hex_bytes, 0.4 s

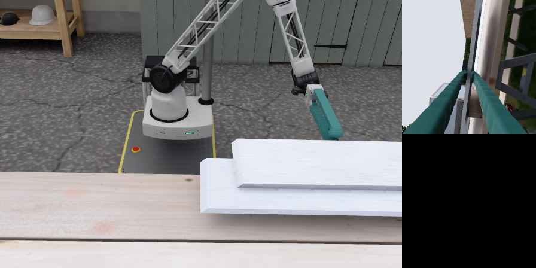R 479 789 1140, 1 0 -100, 0 100 0, 16. Camera 1655, 2 57 82, 100 -3 0

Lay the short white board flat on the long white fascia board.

7FD7F9801800801800FFD
